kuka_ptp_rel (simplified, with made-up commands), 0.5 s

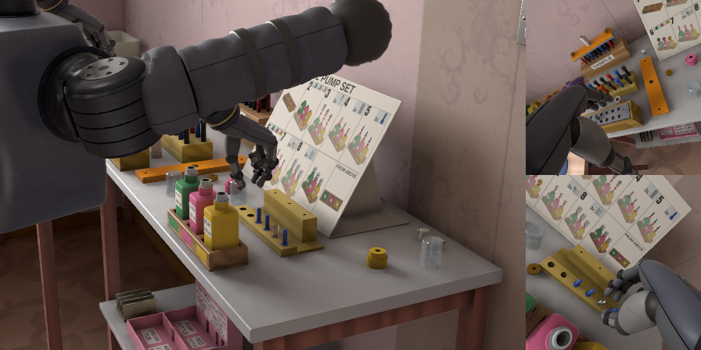R joints 107 26 -113 132 -124 87 -59, 431 -72 946, 3 -1 -100, 98 -18 3, 19, tips 15 30 125, 24 63 126, 7 64 126, -10 40 66, -22 39 60. L joints 0 73 35 130 78 -96 29, 397 395 1080, 0 0 -100, -100 0 0, 96, tips 15 12 123, 21 -106 124, 4 -106 125, -13 -107 122, -28 -104 102. Torso joints 670. Base. Camera -428 -1013 1413, 65 68 -34, 73 -68 1

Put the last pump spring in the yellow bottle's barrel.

R: PTP_REL {A1 -5.52, A2 -7.93, A3 -1.11, A4 -13.91, A5 11.15, A6 12.77, A7 24.55}
R: GRIP(18.7)
